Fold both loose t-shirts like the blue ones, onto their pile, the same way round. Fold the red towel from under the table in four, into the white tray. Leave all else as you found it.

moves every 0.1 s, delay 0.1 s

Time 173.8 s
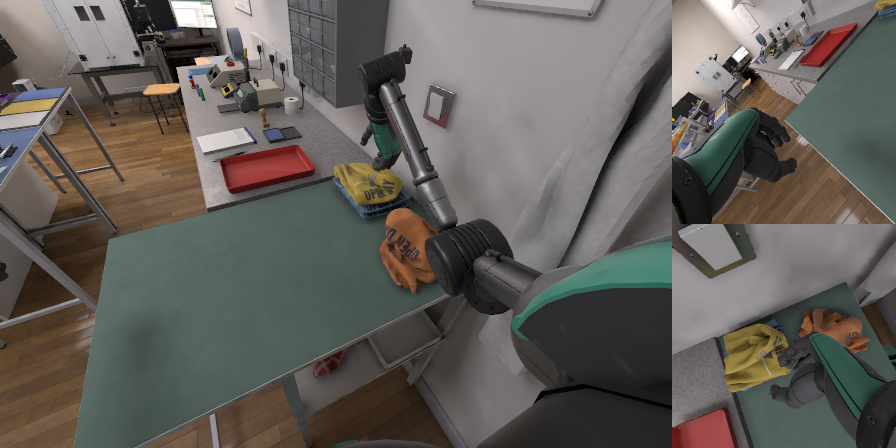C543 R526577406460571558581557485036t515521625i521572625m504572625r488573622l472575609e553574316 L377582306498598518510518402027t515474625i521433625m504432625r487432621l472430609e391570197 E475542

R493494509501485492500
R493494508501486492500
R493495507501486491500
R493496508500485491500
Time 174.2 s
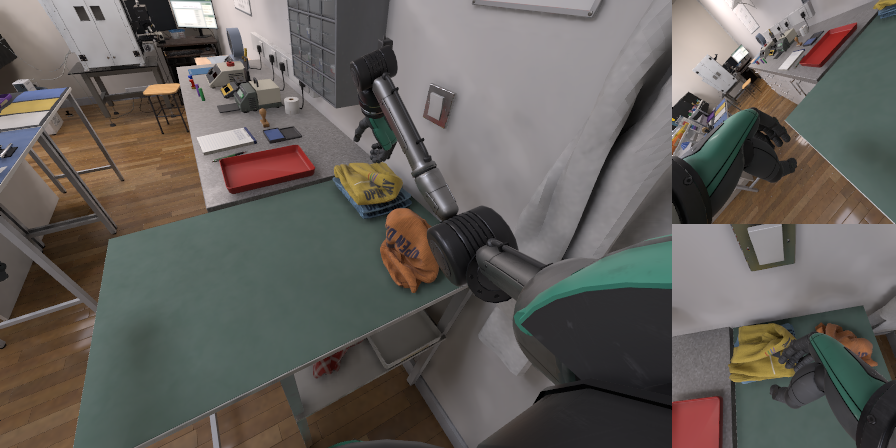C543 R523576409458575551588548502036t515521625i521572625m504572625r488573622l472575609e553571318 L377582306498598518510518402027t515474625i521433625m504432625r487432621l472430609e391570197 E475542

R493495508500485491500
R493495508501486491500
R494495507501486491500
R496496507500486490500
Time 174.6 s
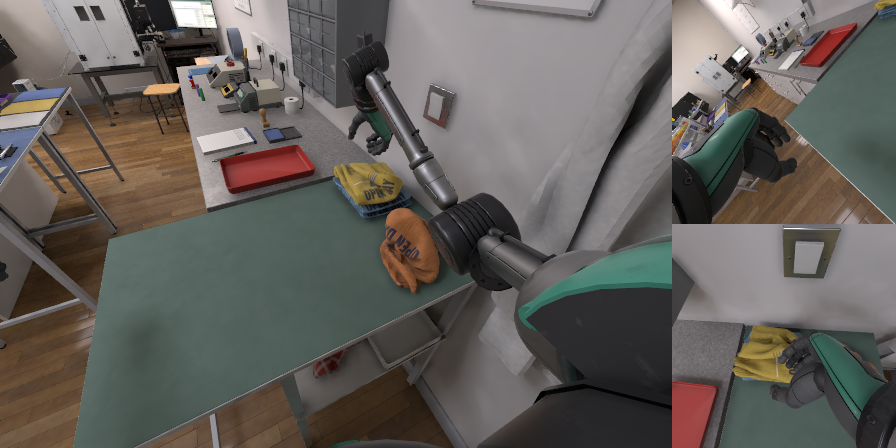C543 R520574412459581542591535523036t515521625i521572625m504572625r488573622l472575609e553567320 L377582306498598518510518402027t515474625i521433625m504432625r487432621l472430609e391570197 E475542

R497495507500486490500
R496495507500486490500
R496495506500487489500e503490504
R496495506500487489500
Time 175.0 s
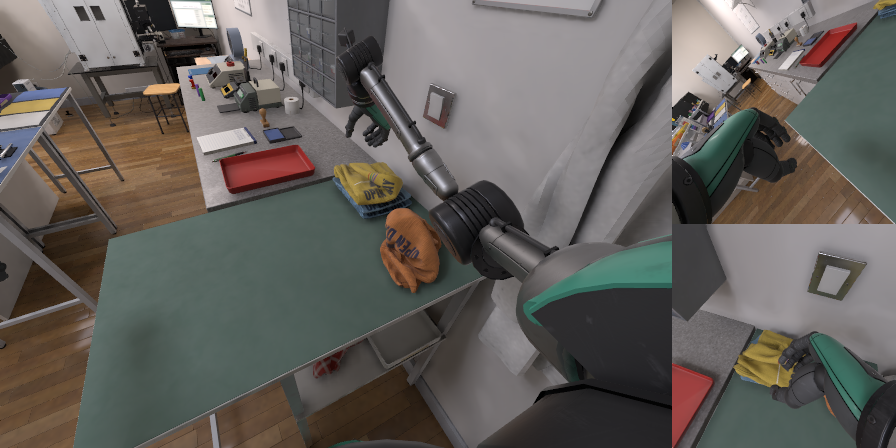C543 R518572415464587533588520542036t515521625i521572625m504572625r488573622l472575609e553564322 L377582306498598518510518402027t515474625i521433625m504432625r487432621l472430609e391570197 E475542

R497495506500487489500
R498495507500487489500
R499495507500487489500
R499494506500487489500
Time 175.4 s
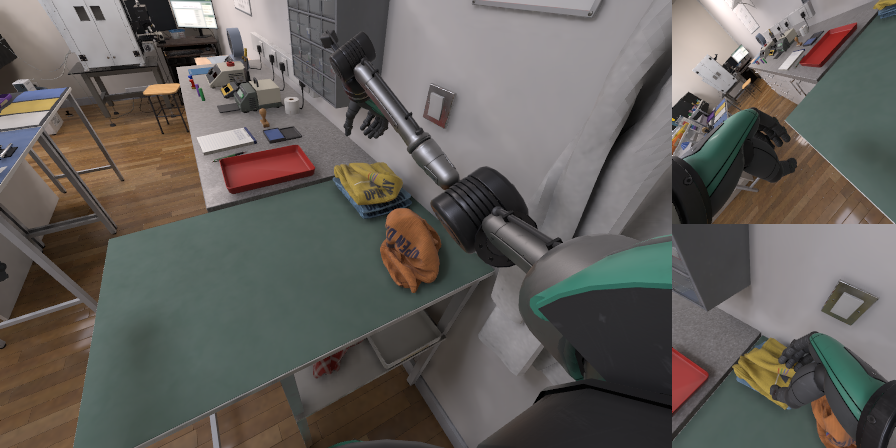C543 R517570418475593526579504561036t515521625i521572625m504572625r488573622l472575609e553559324 L377582306498598518510518402027t515474625i521433625m504432625r487432621l472430609e391570197 E475542

R499495506499488488500
R499495506499488488500
R500495506499488488500
R502493507499488488500
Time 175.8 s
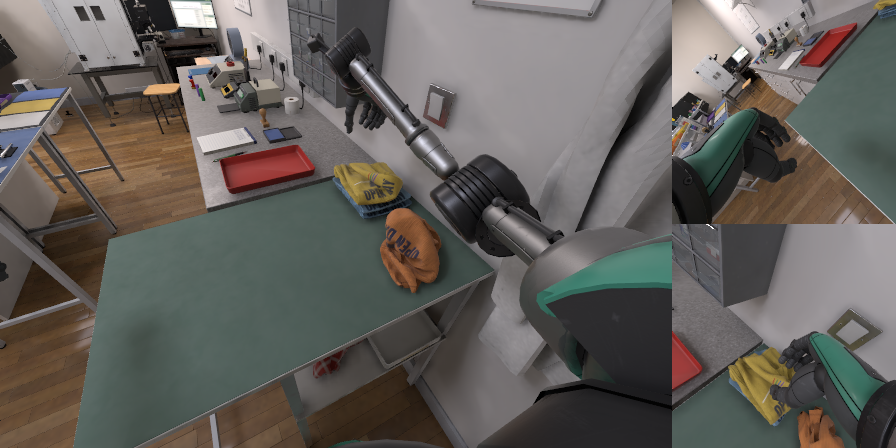C543 R517569420486597522568493573036t515521625i521572625m504572625r488573622l472575609e553556325 L377582306498598518510518402027t515474625i521433625m504432625r487432621l472430609e391570197 E475542

R503493507499488487500
R502493506499489487500
R502494506499489487500
R501494506499489489500
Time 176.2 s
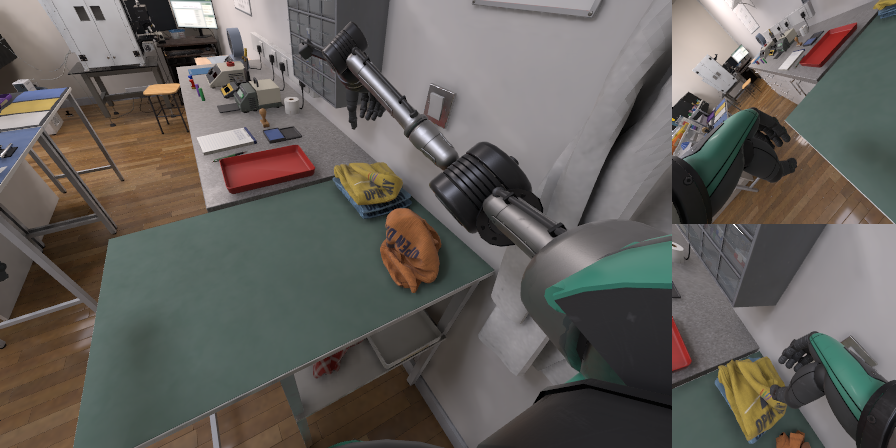C543 R519566423502598519551483584036t515521625i521572625m504572625r488573622l472575609e552552326 L377582306498598518510518402027t515474625i521433625m504432625r487432621l472430609e391570197 E475542

R502497503500493493500
hold
hold
hold
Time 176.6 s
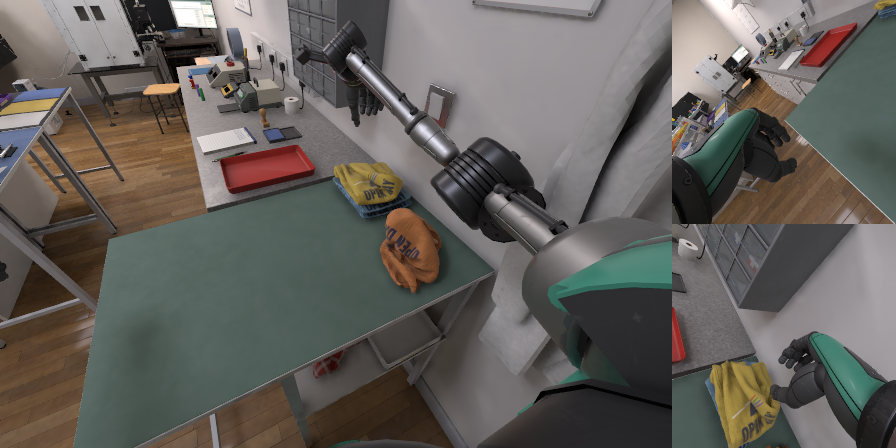C543 R520565424509598519542479588036t515521625i521572625m504572625r488573622l472575609e552550327 L377582306498598518510518402027t515474625i521433625m504432625r487432621l472430609e391570197 E475542

R499500500
R499504500e497505500 L500504500e500503500
R499511500e495515500 L500511500e499509500
R500519500499500500500e494525500 L500519500e498516500
R500525500e494531501 L500524500e498520499
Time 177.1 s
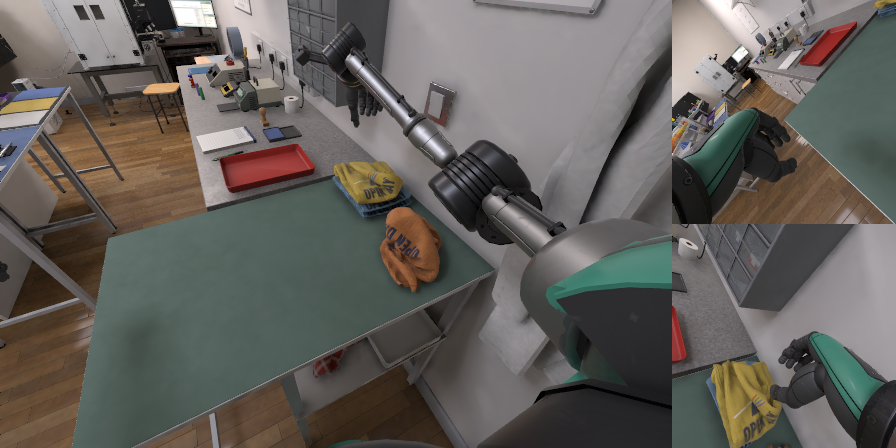C543 R519565424509598519542479588036t515521625i521572625m504572625r488573622l472575609e551552326 L377583306498598518510518402027t515474625i521433625m504432625r487432621l472430609e391570197 E475542

R499527501e495533500 L500526500499500500500e498521499
R500524501e495531501 L500524500e499521500
R500521500e496528501 L500521500e499520500
R500517499e497525502 L500517500e498518500
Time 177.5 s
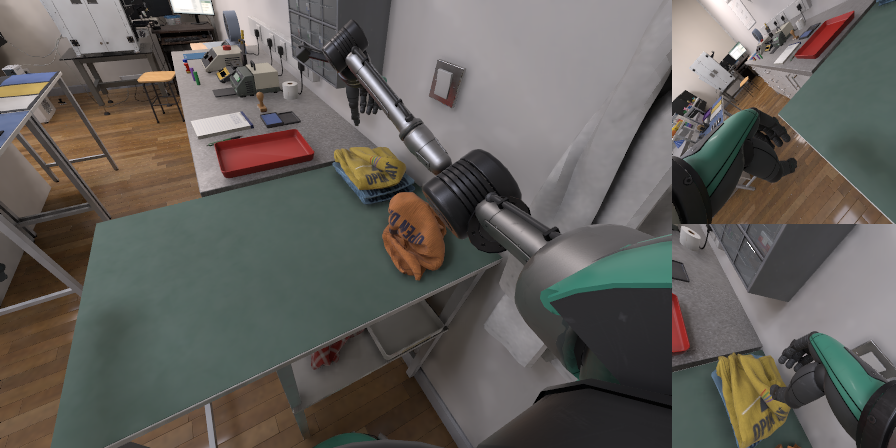C544 R521567422509598518542480588036t515521625i521572625m504572625r488573622l472575609e550555324 L378584304498599517510517402027t515474625i521433625m504432625r487432621l472430609e391569194 E475542

R500517499e497525502 L500516500e498518500
R500518500e497525502 L500518500e498518499
R500519500e497526502 L500519500e498519499
R500518500e497526503 L499518500e498519499
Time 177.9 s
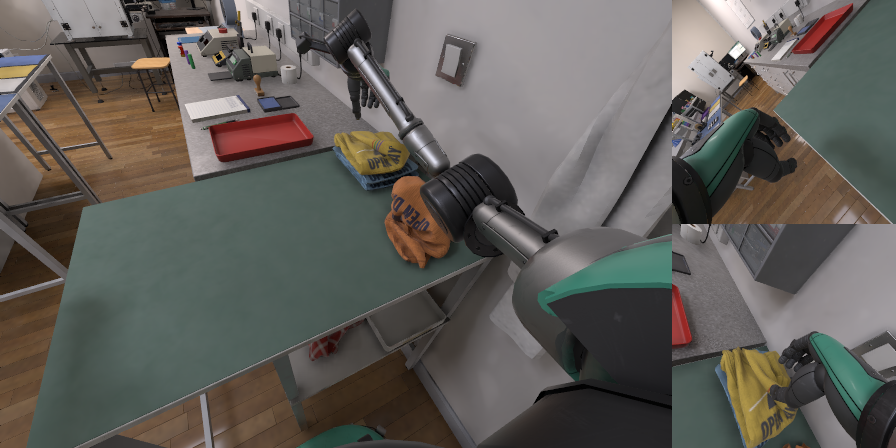C546 R522566420509598518542479588036t515521625i521572625m504572625r488573622l472575609e550558323 L379583302498599517510517402027t515474625i521433625m504432625r487432621l472430609e392568192 E475542

R500518500e496527503 L500518499e498520499
R501515500e494528503 L501516499e498520499
R500511499e493525503 L500511500e497518500
R500503499e494515501 L500504500501500500500e498509500
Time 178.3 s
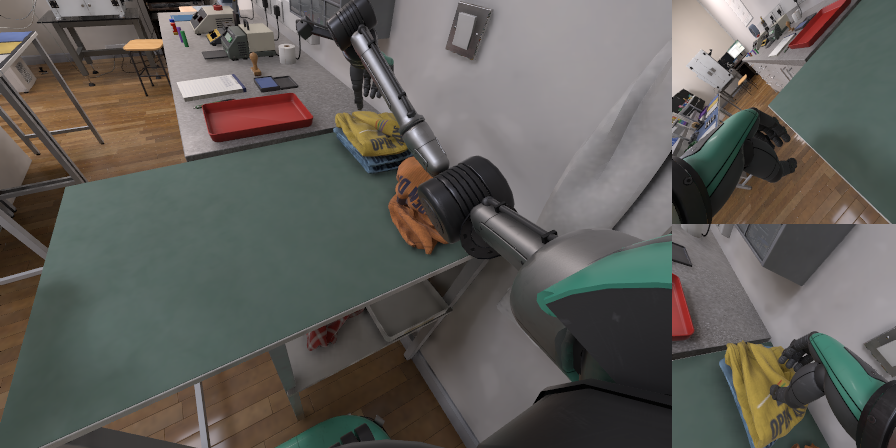C548 R524563416509598518543480588036t515521625i521572625m504572625r488573622l472575609e549561320 L381581298498599517510517402027t515474625i521433625m504432625r487432621l472430609e392567188 E475542

R501498499e496504500
hold
hold
hold
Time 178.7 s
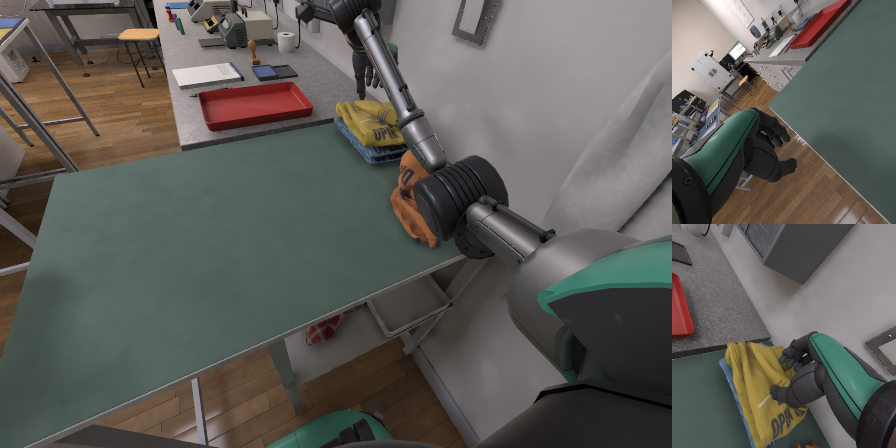C548 R524561415509598519543479588036t515521625i521572625m504572625r488573622l472575609e548560320 L381578298498598518510518402027t515474625i521433625m504432625r487432621l472430609e392566187 E475542

R501509516500502500500t500499500i500501500l500501500
R503516532500503500500t500498500i500502500m500502500r500502500l500502500
R504518538501503500500
R505516534501503500500
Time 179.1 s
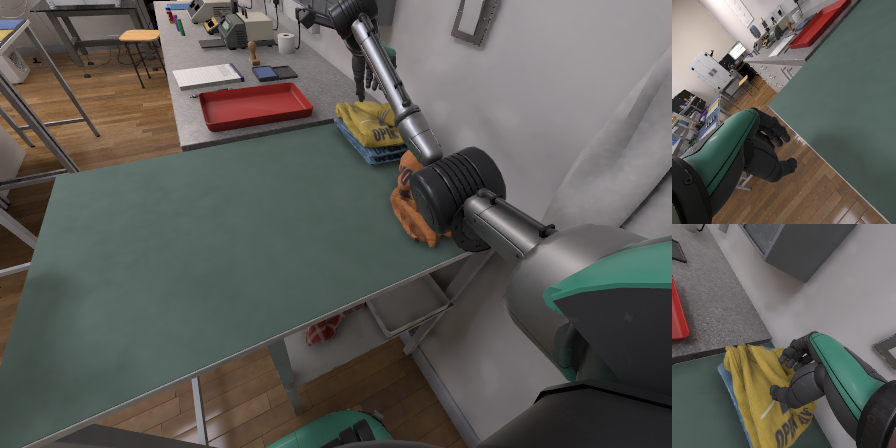C548 R525564422510598518545480587037t515521625i521573625m504573625r488574622l472576609e546556321 L381579298498598518510518402027t515474625i521433625m504432625r487432621l472430609e392566187 E475542

R503509520 L500500499
R501502507501501500500
hold
hold
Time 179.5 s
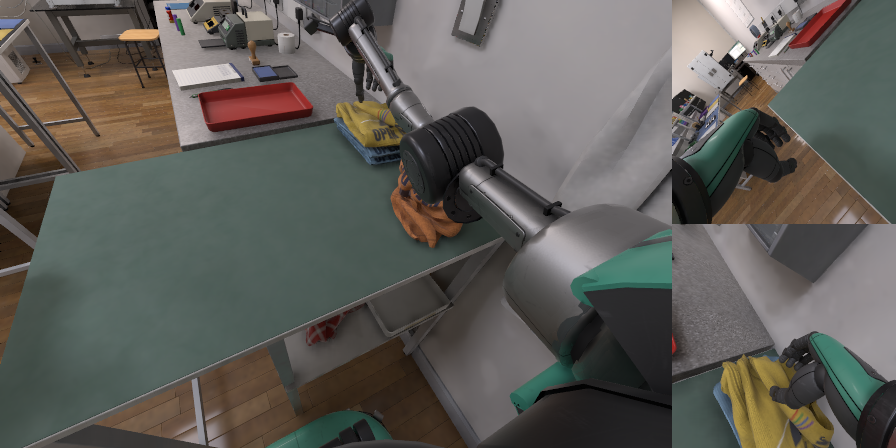C548 R526569431510598518547479586039t515520625i521574625m504574625r487575622l472576609e541545323 L381579298498598518510518402027t515474625i521433625m504432625r487432621l472430609e392566187 E475542

R500506501501501500500t500501500i500499500m500499500r500499500l500499500
R499512501502501499500
R498515501502501499500
R498514501502502499500
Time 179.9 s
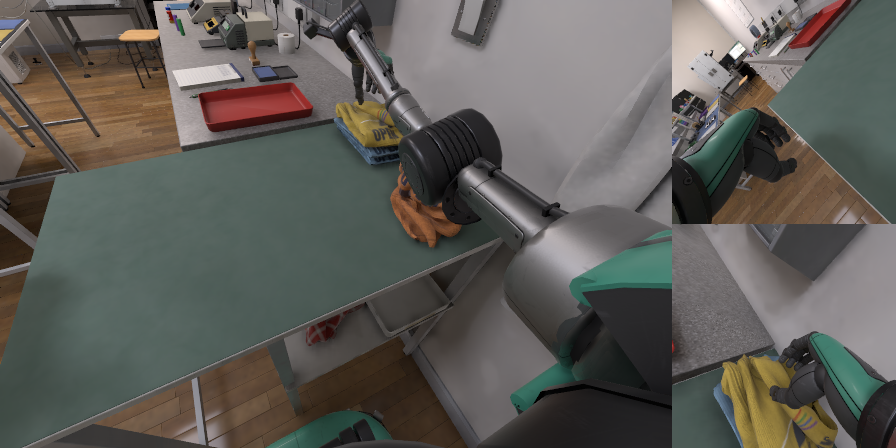C548 R526571431511597519548478585038t515520625i521573625m504574625r488574622l472576609e541547323 L381579298498598518510518402027t515474625i521433625m504432625r487432621l472430609e392566187 E475542

R498513501502502499500
R498514500502501499500
R498514500502501499500
R499513501502502499500
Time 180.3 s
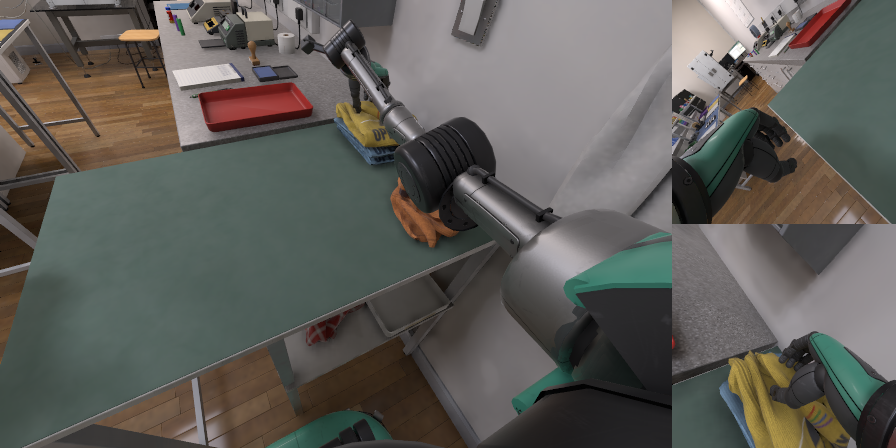C548 R525577432513597522550474583038t515521625i521573625m504573625r488574622l472576609e540549322 L381579298498598518510518402027t515474625i521433625m504432625r487432621l472430609e392566187 E475542

R499508501
hold
hold
hold
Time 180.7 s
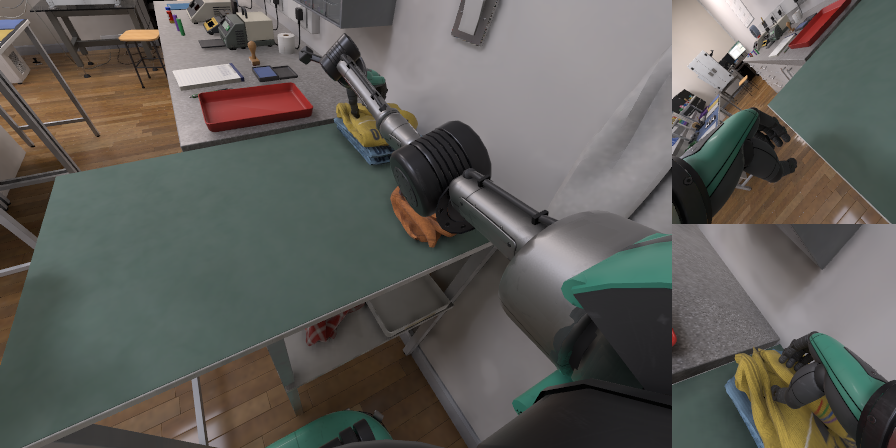C548 R525581432514596523551473582037t515521625i521573625m504573625r488574622l472576609e538549322 L381579298498598518510518402027t515474625i521433625m504432625r487432621l472430609e392566187 E475542

Rt501499500
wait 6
R501501501t501502500i500499500m500499500r500494500l500495500
R502501502t501509498i500495499m500497499r500493500l500494500
R503501502t502518496i500491498m500495499
R503501502t502526492i500486497m500493498l500497500
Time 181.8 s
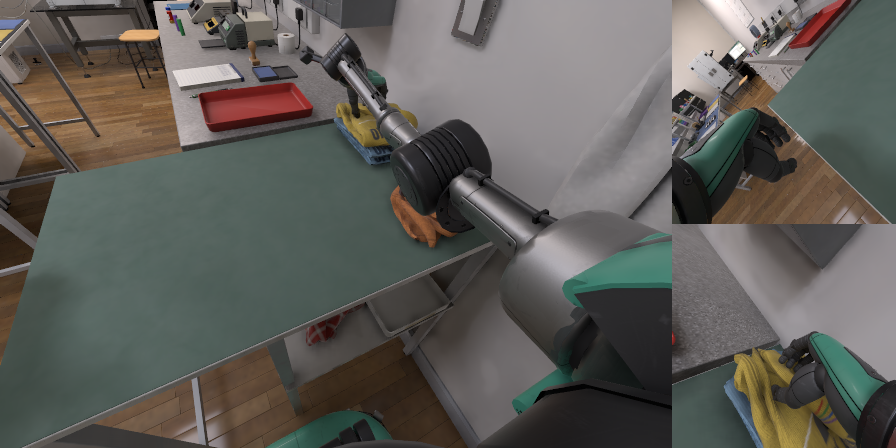C548 R525581433514596523551473582034t515523624i521571625m504572625r487570622l472572609e538549322 L381579298498598518510518402027t515474625i521433625m504432625r487432621l472430609e392566187 E475542

R503500502t502525491i500487496m500492498r500498500l500497500
R503499502i499489497m500493498r500496500l500496500
R503500502t501510497i499491498m500494499r500495500l500496500
R503500502t501510496m500495499l500496500
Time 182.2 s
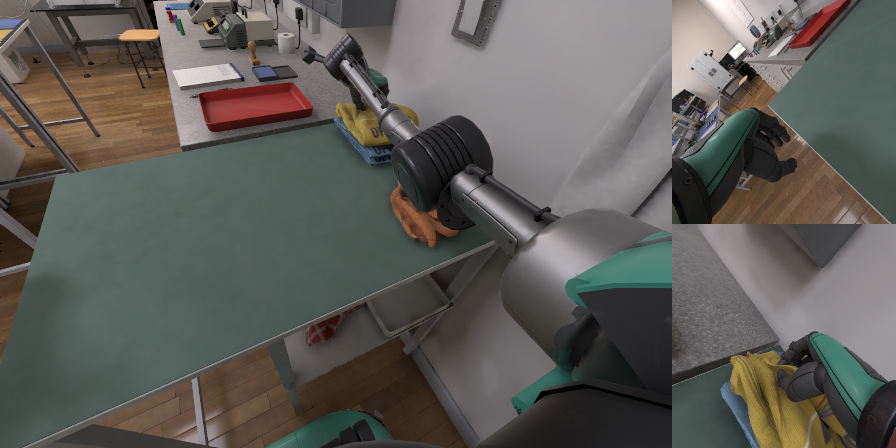C548 R526581433514596523551473582002t517545618i521561623m504564623r488566622l472567609e538548322 L381579298498598518510518402027t515474625i521433625m504432625r487432621l472430609e392566187 E475542

R502500502t501512495i500489497m500495499r500496500l500496500
R502501502t502513494i500487496m500494499r500496500l500496500
hold
R500501498t501515494i499487496m501494499r500497499l500498500
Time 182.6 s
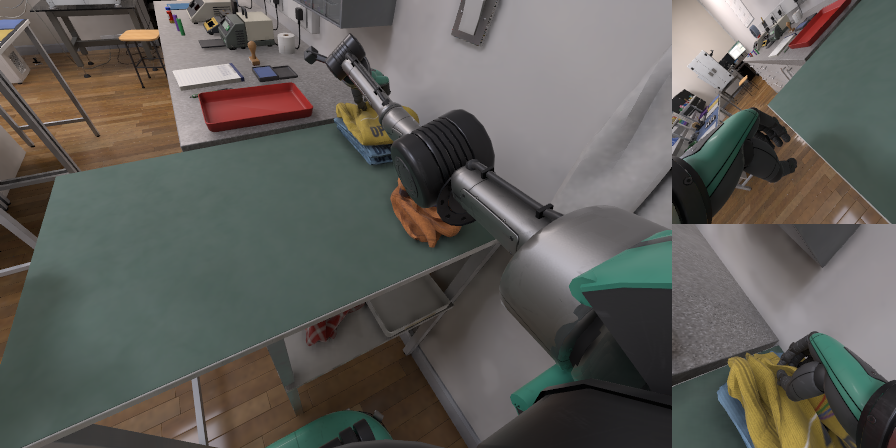C548 R527581434514596523551473582001t517545619i521561624m504561623r488560622l472562609e538546322 L381579298498598518510518402027t515474625i521433625m504432625r487432621l472430609e392566187 E475542

R499501497i499486495m501494498l500498500
R499501498t502516493i500485495m501493498r500497500l500498500
R499500498t502517492l501498500
Ri500484494m500493497l501498500
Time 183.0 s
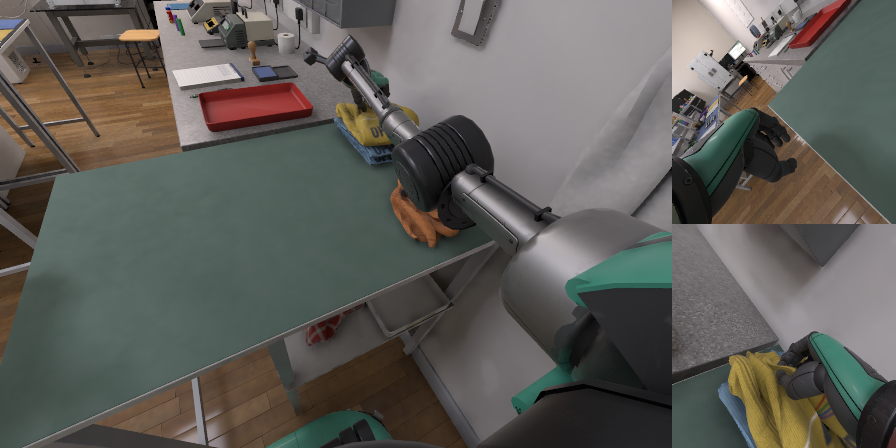C548 R527582434514596523551473581000t517545620i521561625m504560624r487558622l472560609e539548322 L381579298498598518510518402027t515474625i521433625m504432625r487432621l472430609e392566187 E475542

R500501499i498483494m500492497r500498500
Rt501518491i498483494l500498500
Rr500498499
Rt502519491m500492497r500498499
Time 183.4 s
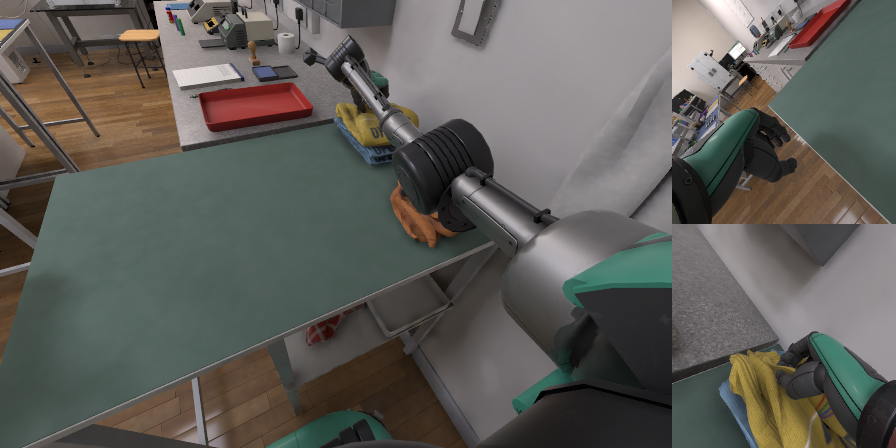C548 R527582433514596523551473581000t517545621i520560625m504559625r487556622l473557609e539549322 L381579298498598518510518402027t515474625i521433625m504432625r487432621l472430609e392566187 E475542

hold
Ri499482494r500498500l500499500
Ri499482493
Rt502520490m501491496
Ri500481493r500498499l500499500
hold
hold
Rt502521490
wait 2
Rm500491496r501498500l500499500
R500498500
R502494500t502521489
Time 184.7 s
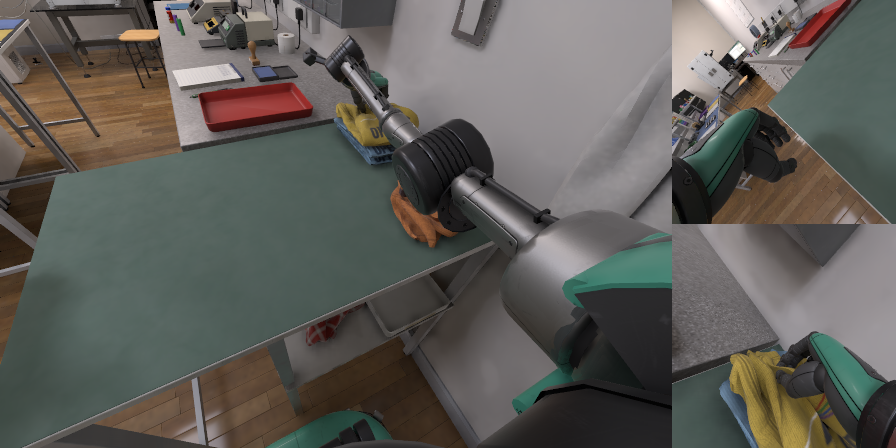C548 R527581433514596523551473582000t517545621i520560626m504558625r488554622l472554609e539549322 L381579298498598518510518402027t515474625i521433625m504432625r487432621l472430609e392566187 E475542

R503490500i500480492
R504488501
R504488501501500499500
R507490501
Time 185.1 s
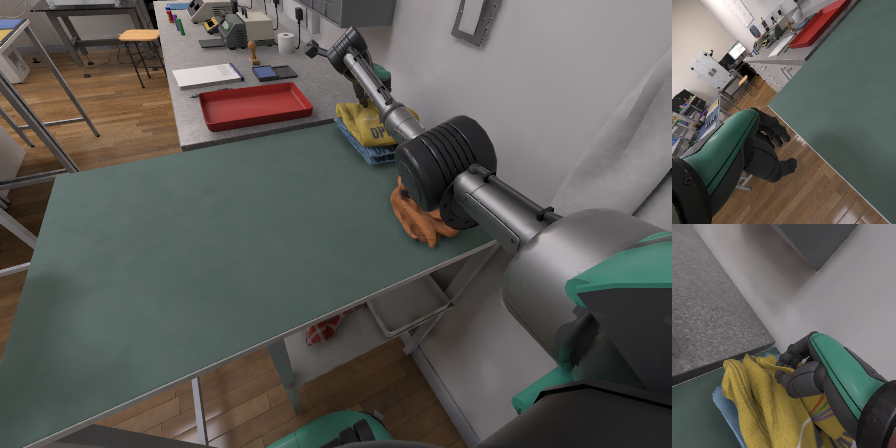C548 R528577434514596524551472581000t518545621i523560626m504558625r488553622l472554609e540548322 L381579298498598518510518402027t515474625i521433625m504432625r487432621l472430609e392566187 E475542

R509493502501500499500t501522489
R510494503502500499500
R510495503502500499500
R510494502502500499500
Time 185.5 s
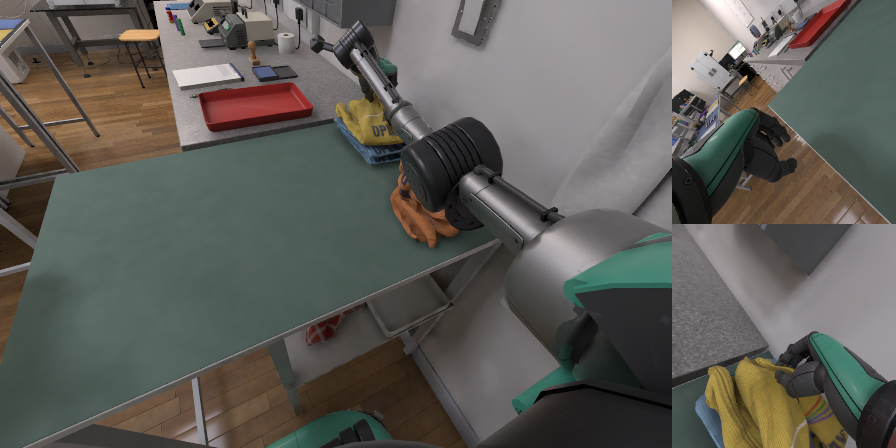C548 R532574435516595526550470581000t518545622i523560626m504558625r488553622l472554609e542548322 L381579298498598518510518402027t515474625i521433625m504432625r487432621l472430609e392566187 E475542

R510495502502500498500
R511499502503500498500m500490496
R511502503503500498500
R511504503503500499500
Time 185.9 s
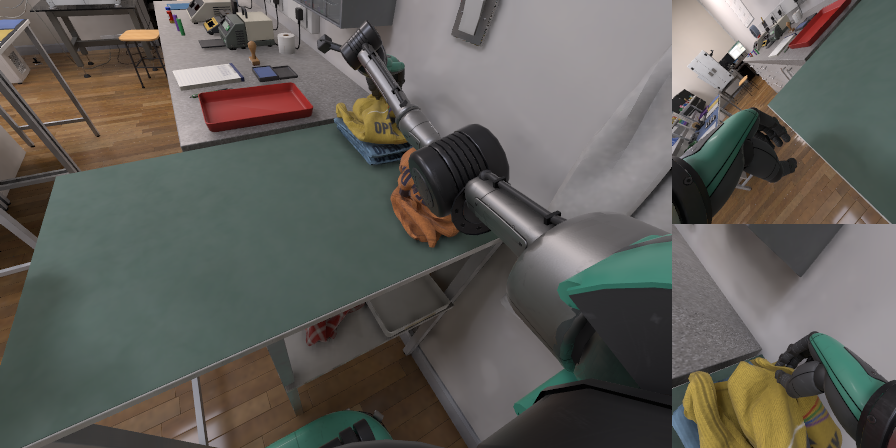C548 R537573436518594529550466580000t518545622i523560626m504558626r488553622l472554609e545550323 L381579298498598518510518402027t515474625i521433625m504432625r487432621l472430609e392566187 E475542

R511503503502500499500
R511504502502500498500
R510504502503500498500
R510507502503500499500
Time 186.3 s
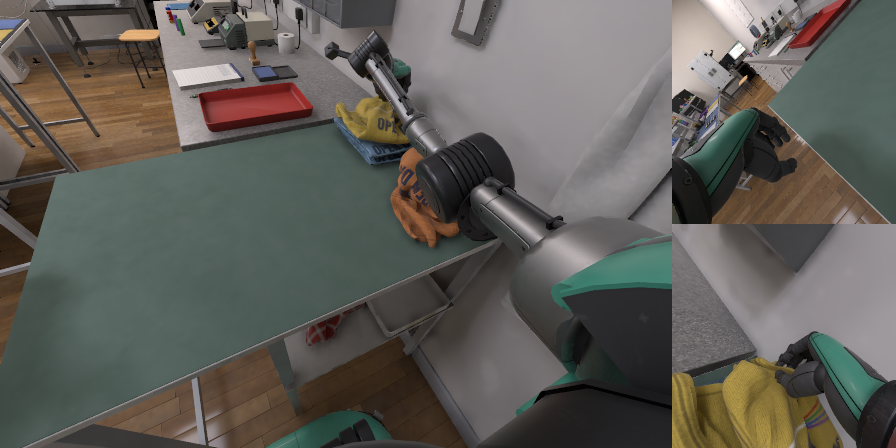C548 R541575437521592533549462578000t518545622i523560626m504558626r488553622l472554609e548553322 L381579298498598518510518402027t515474625i521433625m504432625r487432621l472430609e392566187 E475542

R510511502502500499500r500499500
R510512502502500499500
R509510502502500499500
R505505501501500499500
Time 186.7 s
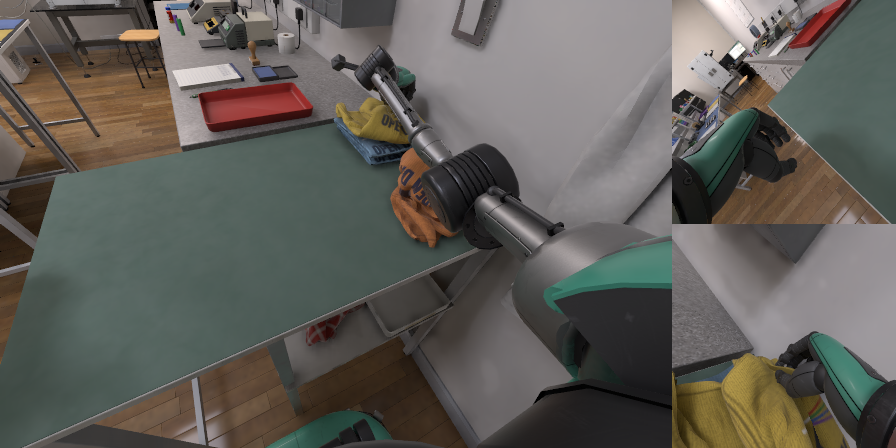C548 R546580438522591536548458577000t518545622i523560626m504558626r488553622l472554609e551556321 L381579298498598518510518402027t515474625i521433625m504432625r487432621l472430609e392566187 E475542

hold
hold
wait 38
R500502499t501521490
R499504498t500512495i497486495m501494497r500502499l500502500
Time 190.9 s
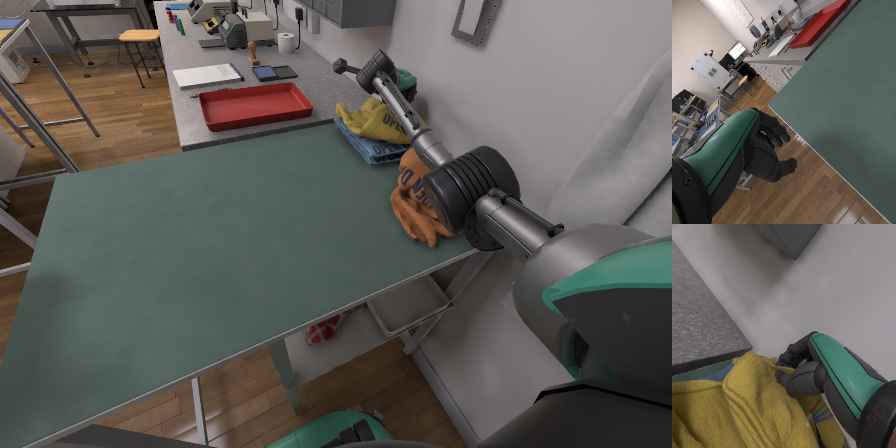C548 R546580438523590536548457577000t518545622i523560626m504558626r488553622l472554609e551557321 L381579298498598518510518402027t515474625i521433625m504432625r487432621l472430609e392566187 E475542

R499504497t498495501i498497498m500502499r500507499l499508500
R499503497t497486502i499503499m500505499r500507499l500509500
R499499498t498484503m500506500r500509500l500508500
R499494499t498485503i500504500l501505500
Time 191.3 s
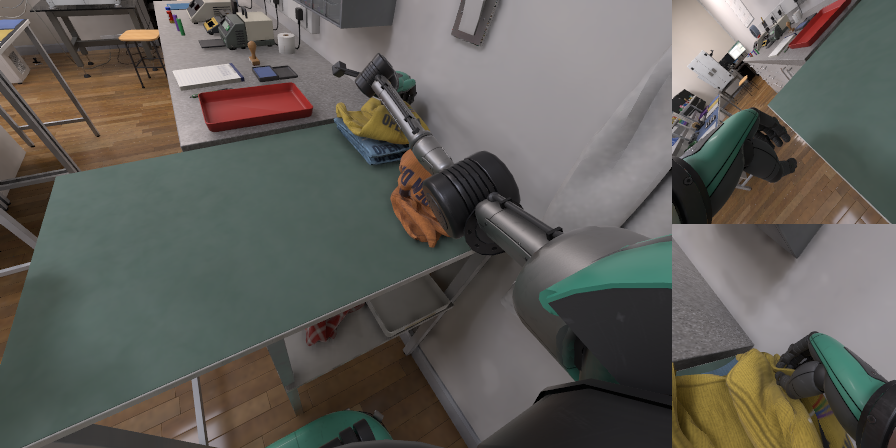C548 R546581437523590536548457577004t517541622i521560625m504560625r488558621l472560609e552559320 L381579298498598518510518402027t515474625i521433625m504432625r487432621l472430609e392566187 E475542

R500492500t498488502m500501500
R500491500t498490501l500502500
R499488499499500501500
R498486498497500502500t500497500i500499500
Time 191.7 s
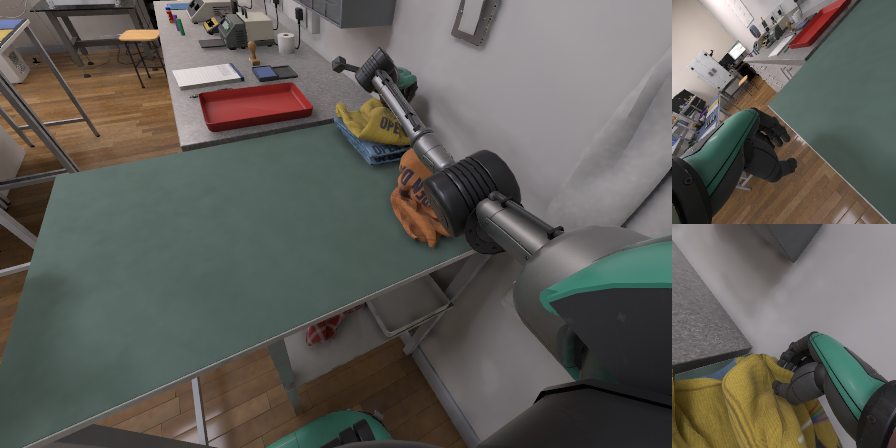C548 R546578437523591536548458577023t514526625i521564625m504564625r488564621l472566609e552558321 L381579298498598518510518402027t515474625i521433625m504432625r487432621l472430609e392566187 E475542

R497486497496500502500t501502500i499500500r500498500l500498500
R498486497497500502500t501509499i500498500m500499500r500495500l500495500
R498486498497500502500t502514497i500496499m500498499
R499487498496500502500t501514496i500495498m500497499l500497500
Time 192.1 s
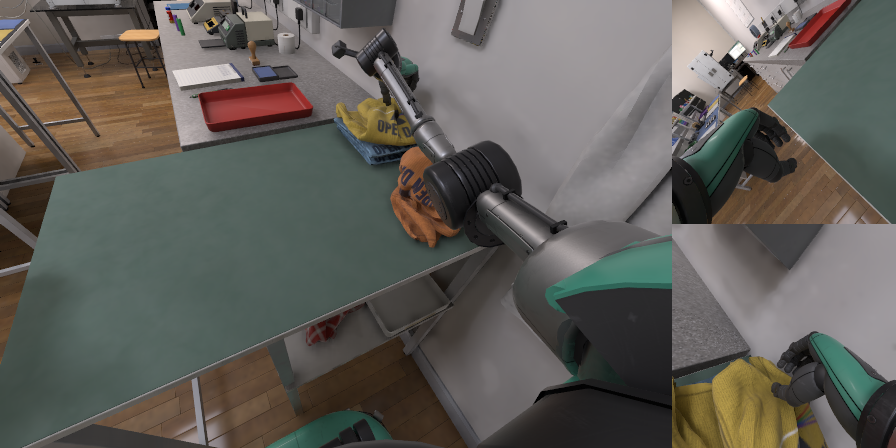C548 R544572436520593531549463579019t515529624i521563625m504563625r488561622l472563609e551554322 L381579298498598518510518402027t515474625i521433625m504432625r487432621l472430609e392566187 E475542

R498486497497500502500t500498500i500502500m500501500r500504500l500504500
R498487497497500502500t499494502m500502501
R499492499498500502500
R500497499
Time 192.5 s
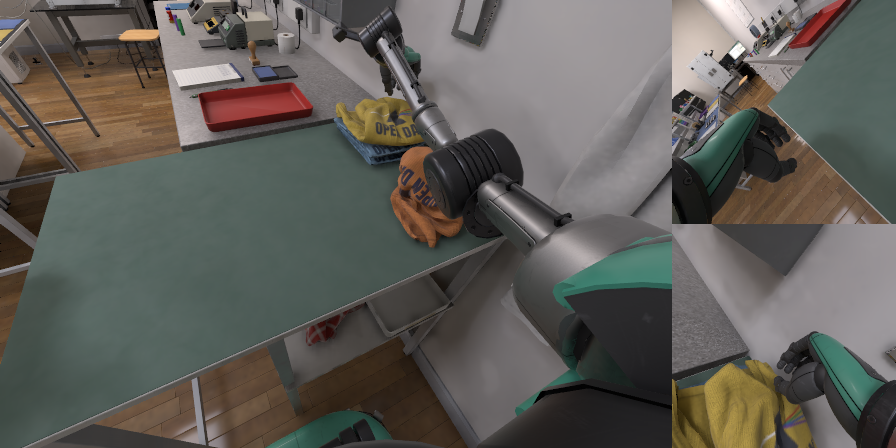C548 R543566435517595527550468580016t515532624i521563625m504563625r488563621l472565609e550550323 L381579298498598518510518402027t515474625i521433625m504432625r487432621l472430609e392566187 E475542

hold
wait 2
R500500500
R496500500t500495500i500505500m500505500r500505500l500505500
R484500498501498499500t500491500i500509500m500509500r500509500l500509500
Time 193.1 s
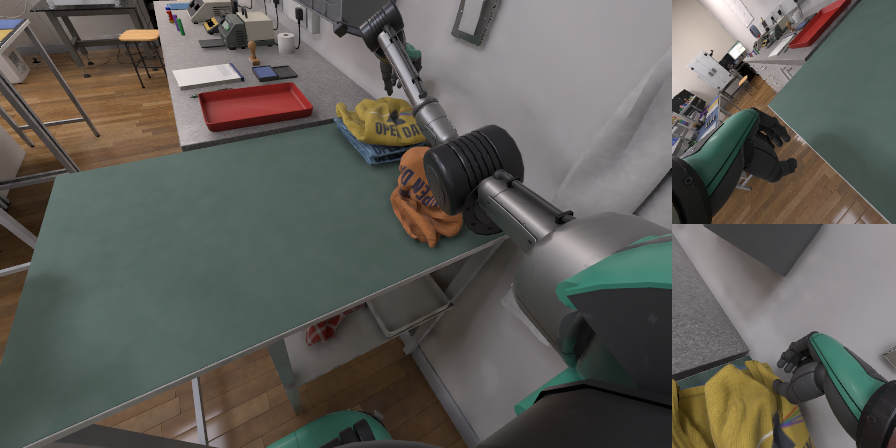C548 R543567435516595526550469581018t515530624i521564625m504564625r488564622l472566609e549550323 L381579298498598518510518402027t515474625i521433625m504432625r487432621l472430609e392566187 E475542

R474499495502497499500
R470500494502497499500
R471503495502496499500
R474509497502496499500
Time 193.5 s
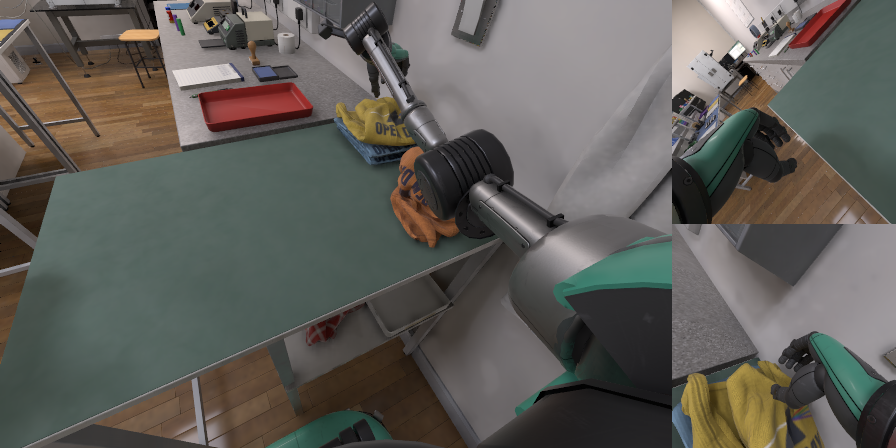C548 R534566433517594529547466582035t515522624i521572625m504572625r488573622l472574609e546552322 L381579298498598518510518402027t515474625i521433625m504432625r487432621l472430609e392566187 E475542

R476513499502497499500
R476516500502497499500
R480514500502497499500
R489507500
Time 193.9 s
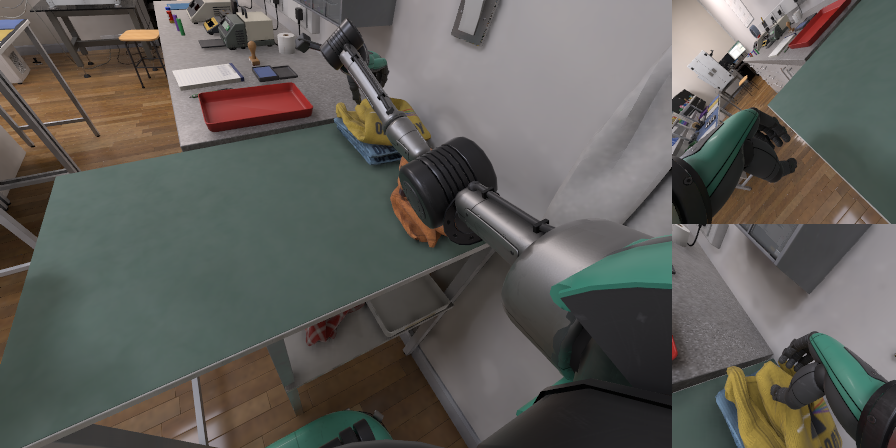C548 R523572432517593533542463583036t515522624i521572625m504572625r488573622l472575609e542554321 L381579298498598518510518402027t515474625i521433625m504432625r487432621l472430609e392566187 E475542

hold
hold
hold
R501505500
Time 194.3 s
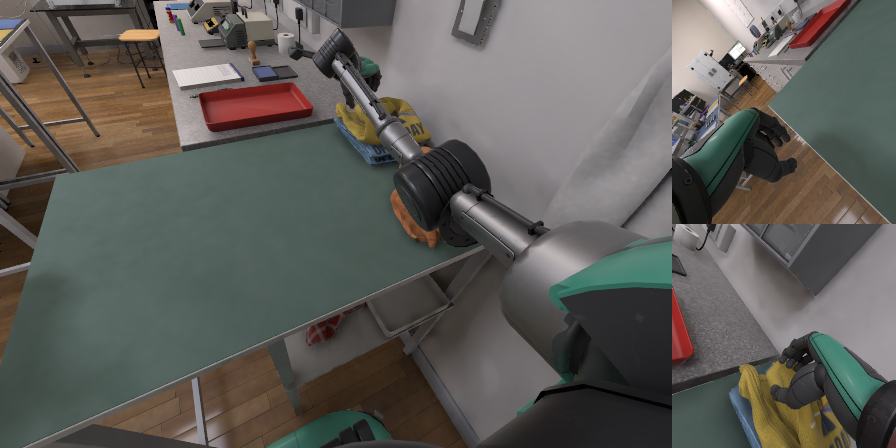C548 R520573433517593534541462583036t515522624i521572625m504572625r488573622l472575609e541555320 L381579298498598518510518402027t515474625i521433625m504432625r487432621l472430609e392566187 E475542

R500511499
R500513499
R500512500
R501513500
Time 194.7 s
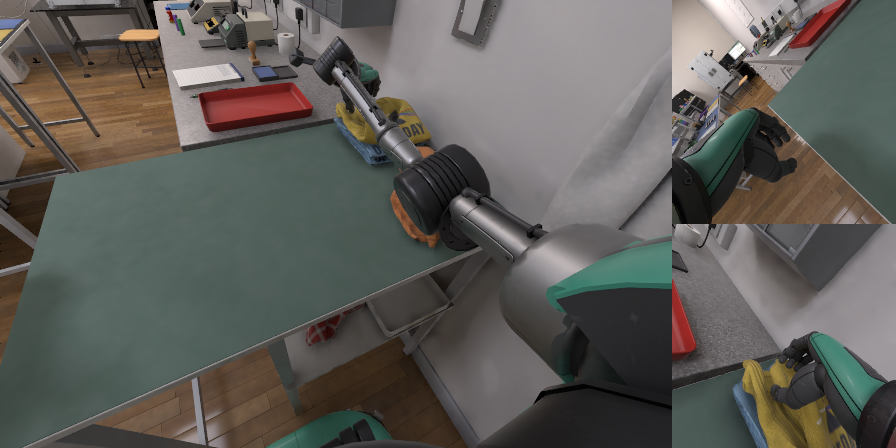C548 R520577432516593534541462583036t515522624i521572625m504572625r488573622l472575609e541557320 L381579298498598518510518402027t515474625i521433625m504432625r487432621l472430609e392566187 E475542

R500512500
R500507500
hold
hold
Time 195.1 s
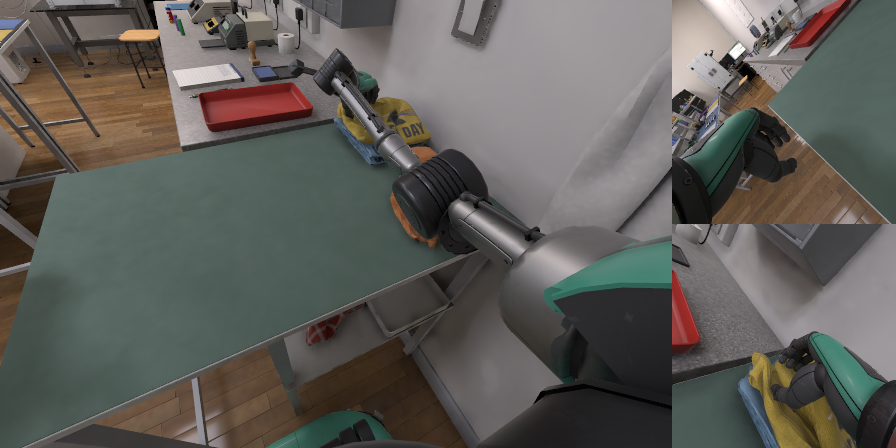C548 R520581433516593534541462583035t514523624i521572625m504572625r488573622l472575609e541558320 L381579298498598518510518402027t515474625i521433625m504432625r487432621l472430609e392566187 E475542

Rt501498501
Rt501497501
hold
hold
Rt501496500
hold
hold
Rt501496501
Rt501496501
Rt501495501
hold
hold
hold
hold
Rt501495501
hold
Rt502494501
hold
hold
Rt501494501
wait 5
Rt501494500
hold
hold
hold
Rt501494501
hold
hold
hold
R501501502
